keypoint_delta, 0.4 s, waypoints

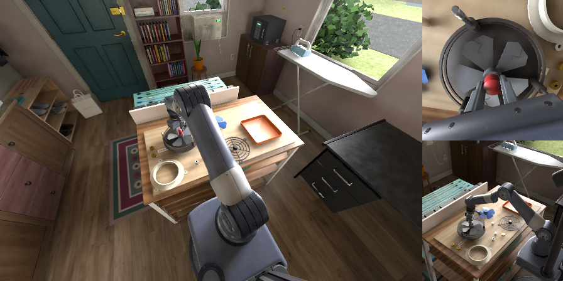R -200 676 602, 0 100 0, -64 -1 -77, 31. Base. Head -22 52. Camera 796, 0 79 62, 100 0 0

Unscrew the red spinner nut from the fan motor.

R500500501467500503533500495 E501499
